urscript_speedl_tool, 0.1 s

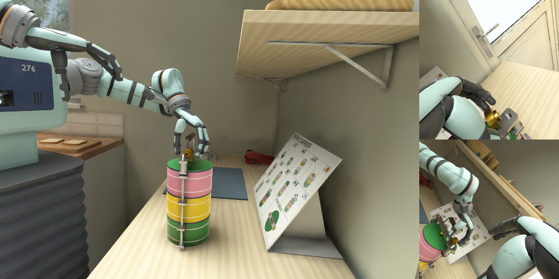R -222 -8 451, 38 91 19, 81 -42 40, 81, tips 13 -10 103, 20 89 104, 5 90 105. L -48 140 559, -10 96 -26, -92 1 40, 40, tips 13 -13 105, 20 -66 105, 5 -66 106. Base. Camera 1259, 1 19 98, 100 -4 0

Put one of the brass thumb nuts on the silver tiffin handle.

speedl(in_tool([0.000, 0.000, 0.000, 0.00, 0.00, 0.00]), a=5) # right
rq_move(0) # right
set_thumb([0.000, 0.000, 0.000]) # right
set_index([0.000, 0.000, 0.000]) # right
set_middle([0.000, 0.000, 0.000]) # right
speedl(in_tool([-0.013, -0.002, -0.003, 0.06, 0.18, -0.30]), a=5) # left
rq_move(128) # left
set_thumb([0.000, 0.000, 0.000]) # left
set_index([0.000, 0.000, 0.000]) # left
set_middle([0.000, 0.000, 0.000]) # left
set_base([0.000, 0.000, 0.00])
